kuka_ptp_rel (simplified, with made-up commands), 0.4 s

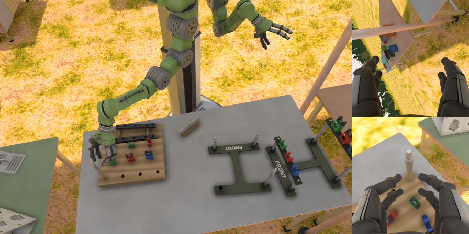R joints 90 12 58 39 34 -84 99, 118 -859 163, 16 -61 -77, -97 -26 0, 34, tips 18 -25 147, 18 25 146, -18 25 147, -18 -25 146. L joints -25 -45 59 132 101 128 144, 406 194 283, 73 26 -63, -66 3 -75, 126, tips 18 74 147, 18 -74 147, -18 -74 147, -18 74 147. Torso joints 716. Base. Camera 747 -938 1139, -43 39 -81, 76 65 -9

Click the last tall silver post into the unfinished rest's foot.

R: PTP_REL {A1 -0.49, A2 6.37, A3 -6.84, A4 -4.39, A5 -1.57, A6 5.59, A7 -2.22}
R: GRIP(34.4)
L: PTP_REL {A1 -0.04, A2 0.01, A3 0.02, A4 -0.04, A5 -0.05, A6 0.02, A7 0.01}
